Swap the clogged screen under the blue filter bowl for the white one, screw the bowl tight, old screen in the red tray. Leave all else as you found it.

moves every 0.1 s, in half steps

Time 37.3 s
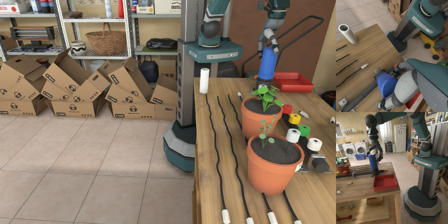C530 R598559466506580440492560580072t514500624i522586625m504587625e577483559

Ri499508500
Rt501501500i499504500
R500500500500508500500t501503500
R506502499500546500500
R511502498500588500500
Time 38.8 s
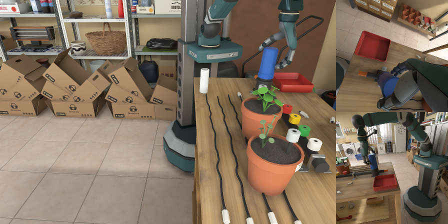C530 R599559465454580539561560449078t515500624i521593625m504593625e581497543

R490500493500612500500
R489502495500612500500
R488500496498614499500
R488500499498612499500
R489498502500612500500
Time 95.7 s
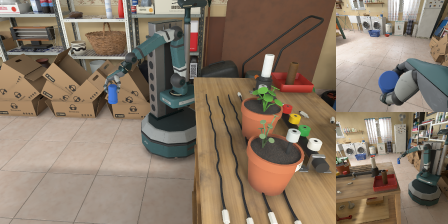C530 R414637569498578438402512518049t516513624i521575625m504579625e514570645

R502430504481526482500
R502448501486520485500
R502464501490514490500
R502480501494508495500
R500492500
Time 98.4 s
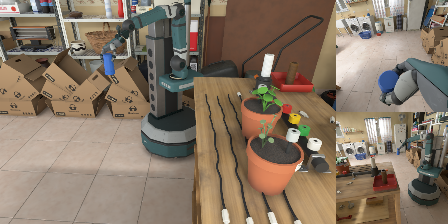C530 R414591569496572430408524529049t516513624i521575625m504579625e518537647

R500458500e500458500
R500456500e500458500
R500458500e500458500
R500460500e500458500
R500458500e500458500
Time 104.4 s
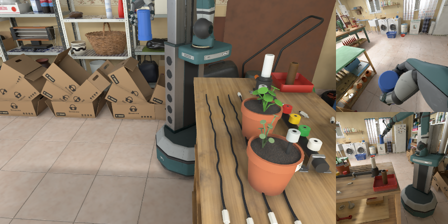C530 R476528494517572432403524500049t516513625i522575625m504579625e552470599

R598502435500474500500
R602502441500474500500
R606504446500476497500t499509499i499496500
R607504451500476497500
R609502455500474500500
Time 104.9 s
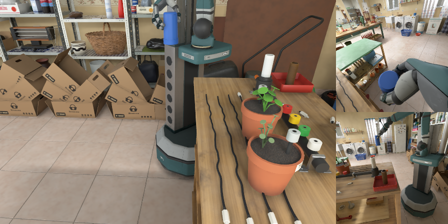C530 R506529478534572439406524476049t515514625i521575626m504579625e552470598

R612502460500474500500
R613502466498474499500
R614502471498476499500
R616502475500474497500
R617502481501474498500
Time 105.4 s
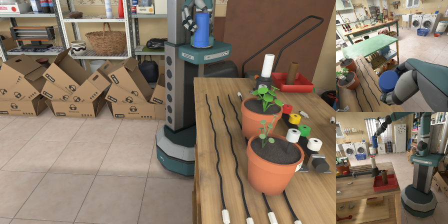C530 R535530471547572449414524455049t515514625i521575626m504579625e552470599

R618502487500474500500
R619502492498474499500
R617502498500476497500
R605502502501478498500
R588502504500480500500
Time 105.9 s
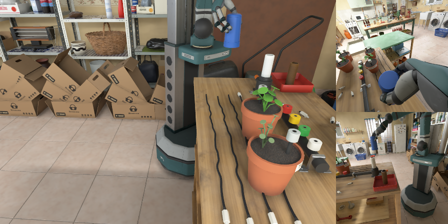C530 R563530470557572460426524438049t515514625i521575626m504579625e553470599

R570502506500484500500
R555502505501488498500
R539500504501492498500
R526500502
R513500502498498499500
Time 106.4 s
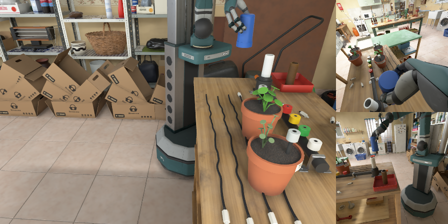C530 R574531471560572465431525432049t515514625i521575626m504579625e553470598

hold
hold
hold
R519500494500496500500
R535500489502490501500
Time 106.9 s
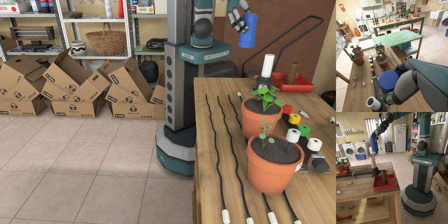C530 R576531471561571465432524431049t515514625i521575626m504579625e553470598

R553500481500486503500
R567500479500484503500
R572502478500482503500
R572502478499484502500
R559504483499488502500
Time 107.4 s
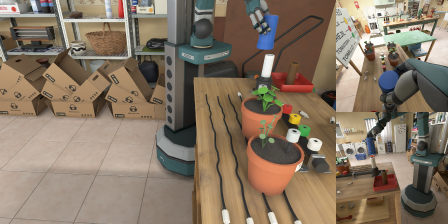C530 R594531465563573475443523421049t515514625i521575626m504579625e555471588

R541508490499490502500
R524514495
R511520498
R504520501
R502522501
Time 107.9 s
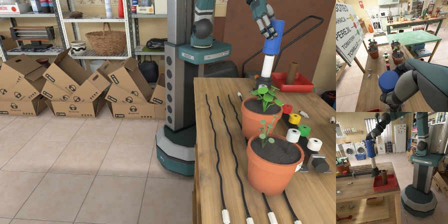C530 R599535465564574477446522419049t515514625i521575626m504579625e557472585

R500532500500500500500
R500544500
R498552499
R500556500
R500550500
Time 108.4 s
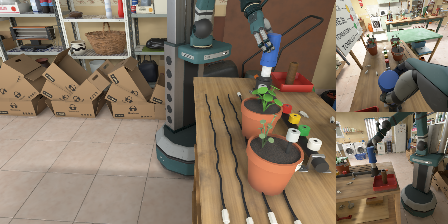C530 R599549464564574477446522419049t515514625i521575626m504579625e558472581

R500540500
R497528500
R497518500
R500510500
hold
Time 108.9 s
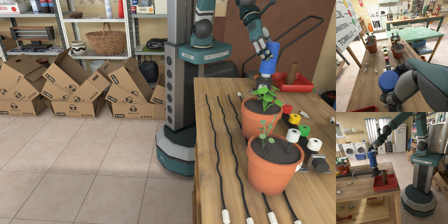C530 R599555464564574477446522419049t515514625i521575626m504579625e558473578

hold
hold
R498502499499500502500
R498508499499498502500
R498514499499498502500
R500514500
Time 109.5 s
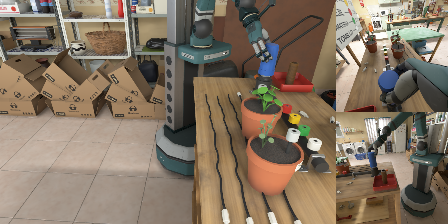C530 R599557464563574477446521418049t515514625i521575626m504579625e559473577

R500514500
R500512500
R500510500
R499508502
R499506502
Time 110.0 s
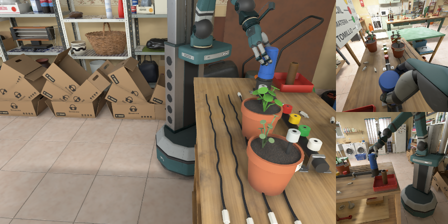C530 R599560464563574477446521418048t515514624i521575626m505579625e559474576

hold
R500504500
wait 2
Rt500504500i500498500m499497500
Rt500501500i500501500m500500501
Rt500498500i500502500m500502500
Rt500496500i500504500m500504500
Rt500490499i500514499m500510499
Rt500484499i500520499m500517499
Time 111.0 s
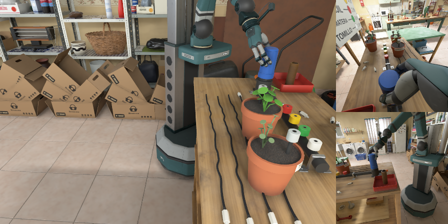C530 R599560464563574477446521418058t516510624i521580626m504584626e559474576

Rt500488500i500516500m500512500
Ri500507500
hold
hold
Rt500501500
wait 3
R499490502
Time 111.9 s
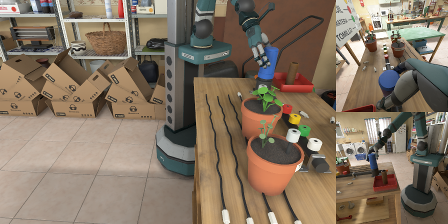C530 R599560464563574477446521418082t516499624i521595625m504596626e559474576

R499474502
R498446503
R496416502
R499412502499484514500
R504432498501454543500
